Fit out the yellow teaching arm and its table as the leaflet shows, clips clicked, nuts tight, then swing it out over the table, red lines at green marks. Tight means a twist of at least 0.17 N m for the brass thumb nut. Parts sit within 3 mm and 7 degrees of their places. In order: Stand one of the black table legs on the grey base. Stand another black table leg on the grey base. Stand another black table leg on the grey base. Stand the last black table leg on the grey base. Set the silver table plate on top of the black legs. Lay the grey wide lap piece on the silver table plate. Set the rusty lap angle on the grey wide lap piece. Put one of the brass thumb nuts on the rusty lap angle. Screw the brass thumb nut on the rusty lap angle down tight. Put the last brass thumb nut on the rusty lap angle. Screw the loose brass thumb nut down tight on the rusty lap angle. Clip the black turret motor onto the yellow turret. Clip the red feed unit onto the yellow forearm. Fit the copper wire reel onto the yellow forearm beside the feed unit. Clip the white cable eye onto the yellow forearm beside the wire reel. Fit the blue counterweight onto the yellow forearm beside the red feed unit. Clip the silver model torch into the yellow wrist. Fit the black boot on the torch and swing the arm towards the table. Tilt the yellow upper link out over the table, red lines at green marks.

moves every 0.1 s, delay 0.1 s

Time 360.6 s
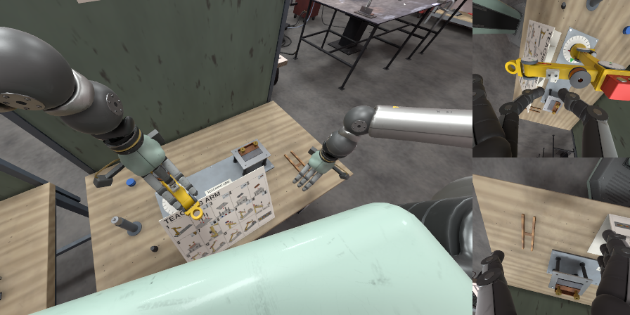C557 R576657334503599516430514430126t500414638i523585640m500585640r477584640e630553289 L451601303510599506429503571021t500520645i523398629m500481647r477397629e378515267

L467504500499498497500t500510500m500490500e477512476
L455516501499498496500t500512500m500489500e470523471
L450527502499497495500t500512500m500488500e471529470
L451533503498495495500t500509500
L453537504499493497500t500506500
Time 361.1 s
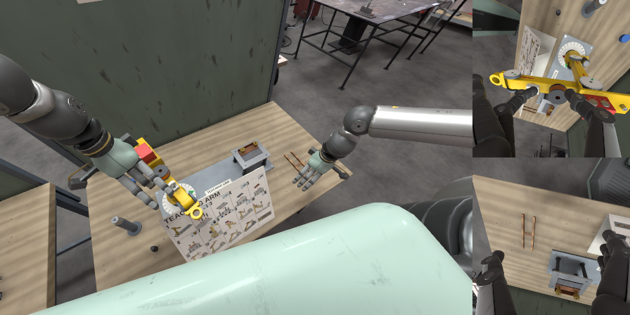C557 R576657334503599516430514430126t500414638i523585640m500585640r477584640e630553290 L433608304516599505427508568047t500533645i523398629m500468647r477397629e365523253

L456540505499491498500
L459541506499488498500
L460541508500486499500
L461542510500484500500e495518494
L463542512501481501500e498516499
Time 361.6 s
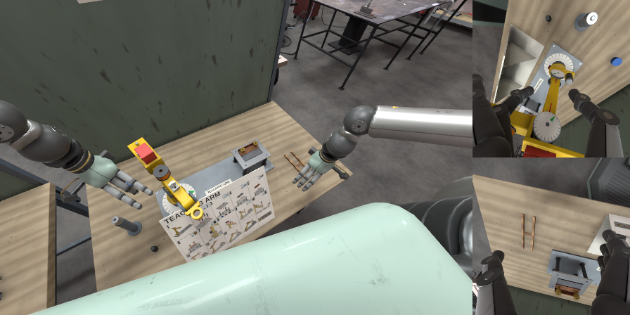C557 R576657334503599516430514430126t500414638i523585640m500585640r477584640e631553289 L409630308521598506416514553057t500538645i523398629m500464647r477397629e357539243

L465543515501480502500e499516504
L466542517501479503500
L467541521502478503500
L468541524503477504500
L469540526504478505500
